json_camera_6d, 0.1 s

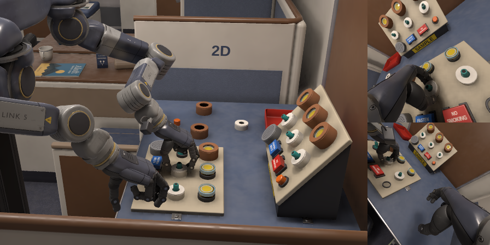R -97 165 923, 0 89 46, 96 -12 25, 68, tips 15 5 124, 24 88 126, 6 88 126, -10 40 66, -22 39 59. L -13 122 1222, -1 89 45, -100 4 -9, 35, tips 15 -22 124, 25 -72 125, 5 -71 125, -10 -43 56, -22 -42 51. Base. Camera 699, 0 -89 -46
{"right": {"position": [-0.097, 0.165, 0.923], "rotation": [-0.274, -0.441, 0.854, 0.962, -0.123, 0.245], "gripper": 0.068, "thumb": [0.015, 0.005, 0.124], "index": [0.024, 0.088, 0.126], "middle": [0.006, 0.088, 0.126], "ring": [-0.010, 0.040, 0.066], "little": [-0.022, 0.039, 0.059]}, "left": {"position": [-0.013, 0.122, 1.222], "rotation": [0.098, 0.448, -0.889, -0.995, 0.039, -0.090], "gripper": 0.035, "thumb": [0.015, -0.022, 0.124], "index": [0.025, -0.072, 0.125], "middle": [0.005, -0.071, 0.125], "ring": [-0.010, -0.043, 0.056], "little": [-0.022, -0.042, 0.051]}, "base": [0.000, 0.000, 0.000]}

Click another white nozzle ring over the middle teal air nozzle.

{"right": {"position": [-0.096, 0.166, 0.923], "rotation": [-0.274, -0.443, 0.854, 0.962, -0.122, 0.246], "gripper": 0.068, "thumb": [0.015, 0.005, 0.124], "index": [0.023, 0.088, 0.125], "middle": [0.006, 0.089, 0.126], "ring": [-0.010, 0.040, 0.066], "little": [-0.021, 0.039, 0.060]}, "left": {"position": [-0.013, 0.137, 1.229], "rotation": [0.100, 0.452, -0.886, -0.995, 0.040, -0.092], "gripper": 0.020, "thumb": [0.020, -0.066, 0.105], "index": [0.021, -0.048, 0.118], "middle": [0.005, -0.048, 0.116], "ring": [-0.010, -0.043, 0.056], "little": [-0.021, -0.042, 0.051]}, "base": [0.000, 0.000, 0.000]}
